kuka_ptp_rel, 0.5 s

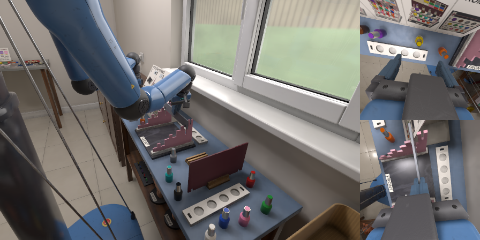R joints -32 21 79 20 -87 -57, 492 132 150, 0 41 -91, 100 0 0, 4. L joints 35 2 104 0 -107 -35, 379 426 132, 0 0 -100, 0 -100 0, 94. Torso joints 737. Base. Camera 112 -607 535, 43 78 -46, 88 -47 3

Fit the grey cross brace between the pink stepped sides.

R: PTP_REL {A1 0.04, A2 -0.03, A3 -3.73, A4 0.12, A5 3.52, A6 -1.34}
R: GRIP(0.0)
